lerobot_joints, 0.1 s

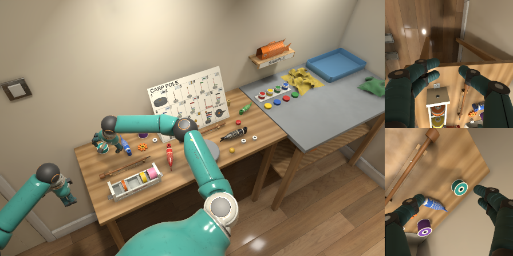R joints 123 41 -87 71 88 -66 15, 684 -19 141, 39 13 -91, 64 68 37, 84, tips 0 -49 145, 12 48 147, -12 57 147. L joints 88 65 -44 111 78 -97 -120, 532 195 122, 21 -5 -98, 98 -1 21, 31, tips 0 25 145, 12 -23 146, -12 -23 147. Torso joints 378. Base. Camera -224 57 1151, 59 -34 -73, -50 -87 0
{"right_j1.pos": 123.3, "right_j2.pos": 40.7, "right_j3.pos": -87.5, "right_j4.pos": 71.2, "right_j5.pos": 87.5, "right_j6.pos": -65.8, "right_j7.pos": 15.5, "right_grip.pos": 67, "right_thumb_x.pos": 0.0, "right_thumb_y.pos": -49.2, "right_thumb_z.pos": 145.4, "right_index_x.pos": 11.5, "right_index_y.pos": 47.7, "right_index_z.pos": 146.9, "right_middle_x.pos": -11.5, "right_middle_y.pos": 57.1, "right_middle_z.pos": 146.8, "left_j1.pos": 87.5, "left_j2.pos": 65.4, "left_j3.pos": -43.6, "left_j4.pos": 111.2, "left_j5.pos": 77.9, "left_j6.pos": -96.8, "left_j7.pos": -119.6, "left_grip.pos": 24, "left_thumb_x.pos": 0.0, "left_thumb_y.pos": 24.6, "left_thumb_z.pos": 145.5, "left_index_x.pos": 11.5, "left_index_y.pos": -23.0, "left_index_z.pos": 146.3, "left_middle_x.pos": -11.5, "left_middle_y.pos": -23.1, "left_middle_z.pos": 146.6, "t1.pos": 377.5, "forward.pos": 0.0, "left.pos": 0.0, "turn_left.pos": 0.0}

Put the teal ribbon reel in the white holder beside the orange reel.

{"right_j1.pos": 123.4, "right_j2.pos": 36.9, "right_j3.pos": -89.5, "right_j4.pos": 66.7, "right_j5.pos": 82.7, "right_j6.pos": -64.2, "right_j7.pos": 9.5, "right_grip.pos": 67, "right_thumb_x.pos": 0.0, "right_thumb_y.pos": -49.7, "right_thumb_z.pos": 145.6, "right_index_x.pos": 11.5, "right_index_y.pos": 48.2, "right_index_z.pos": 147.2, "right_middle_x.pos": -11.5, "right_middle_y.pos": 57.0, "right_middle_z.pos": 146.7, "left_j1.pos": 87.5, "left_j2.pos": 65.4, "left_j3.pos": -43.6, "left_j4.pos": 111.2, "left_j5.pos": 77.9, "left_j6.pos": -96.8, "left_j7.pos": -119.7, "left_grip.pos": 24, "left_thumb_x.pos": 0.0, "left_thumb_y.pos": 24.8, "left_thumb_z.pos": 145.2, "left_index_x.pos": 11.5, "left_index_y.pos": -23.3, "left_index_z.pos": 146.4, "left_middle_x.pos": -11.5, "left_middle_y.pos": -23.4, "left_middle_z.pos": 146.7, "t1.pos": 377.5, "forward.pos": 0.0, "left.pos": -0.1, "turn_left.pos": 0.0}
